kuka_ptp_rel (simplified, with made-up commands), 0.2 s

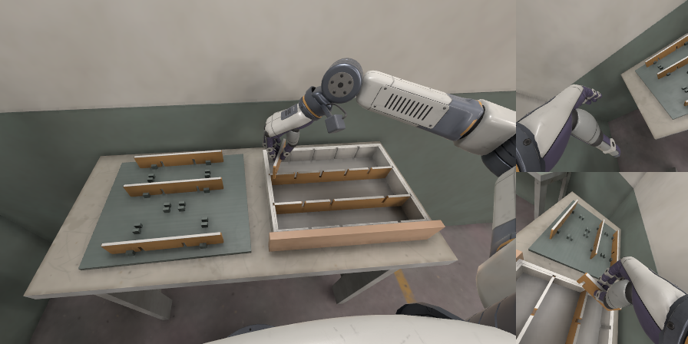R joints 81 55 -76 110 99 -62 -21, 499 -144 961, 0 0 -100, 29 96 0, 1, tips 16 38 124, 21 56 126, 4 53 125, -12 49 122, -27 51 109. L joints -43 80 88 112 91 -98 12, 370 504 1149, 0 0 -100, -100 0 0, 96, tips 15 12 123, 21 -106 124, 4 -106 125, -13 -107 122, -28 -104 102. Torso joints 647. Base. Head -11 50. Camera 126 -15 1355, 64 -13 -76, -19 -98 0

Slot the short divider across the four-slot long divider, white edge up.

R: PTP_REL {A1 -1.48, A2 4.55, A3 2.12, A4 -5.47, A5 8.42, A6 -5.77, A7 -17.20}
R: GRIP(0.0)
